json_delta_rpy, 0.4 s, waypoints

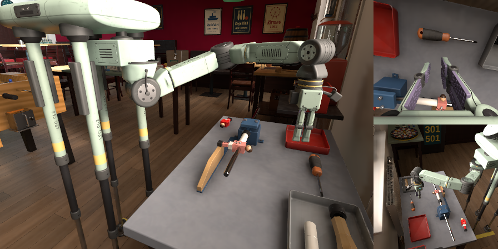R 773 64 904, 1 0 -100, 16 -99 0, 24. Base. Camera 700 -639 1177, -39 85 -36, 91 41 -1

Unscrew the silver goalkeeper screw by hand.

{"arm": {"position": {"x": -39.2, "y": -11.8, "z": 1.5}, "rotation": {"roll": 0.3, "pitch": 0.4, "yaw": -49.6}}}
